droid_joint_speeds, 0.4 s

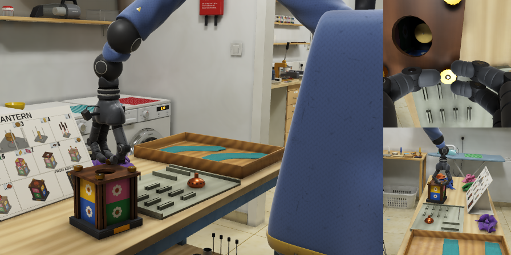R joints 137 -2 -141 108 -30 31 -156, 693 78 158, 0 0 -100, 99 -17 0, 13, tips 0 -20 158, 15 14 160, -15 16 160. Torso joints 628. Camera -242 975 506, 58 -79 -19, -80 -59 2

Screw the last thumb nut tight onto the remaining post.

[-0.31, 0.27, 0.48, -0.06, -0.72, -0.12, 1.19, 1.00, 0.000, 0.021, -0.011, 0.000, -0.018, -0.010, 0.000, -0.019, -0.011, -0.004]
